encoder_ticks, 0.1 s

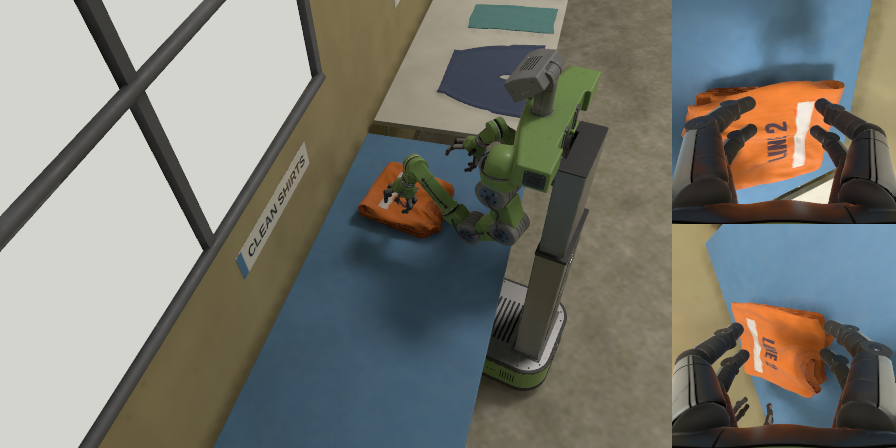R joints -12 -53 47 137 133 119 -32, 361 -168 1040, 58 0 -82, -82 -1 -58, 89, tips 18 -53 147, 18 52 147, -18 52 147, -18 -52 147. L joints -11 -20 60 90 120 142 -46, 495 133 1011, 34 0 -94, 94 1 34, 66, tips 18 42 147, 18 -40 147, -18 -41 147, -18 41 147. Torso joints 758. Base. Camera -279 1451 2710, 42 -50 -76, -85 -51 -13
1914,1446,2585,3605,3564,3400,1685,89,18,-53,147,18,52,147,-18,52,147,-18,-52,147,1920,1816,2731,3073,3416,3662,1527,66,18,42,147,18,-40,147,-18,-41,147,-18,41,147,758,0,0,2048

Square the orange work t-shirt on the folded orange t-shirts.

1915,1446,2586,3605,3564,3401,1685,90,18,-52,147,18,52,147,-18,52,147,-18,-53,147,1931,1919,2706,2965,3430,3663,1524,55,18,35,147,18,-35,147,-18,-37,147,-18,37,147,758,0,0,2048
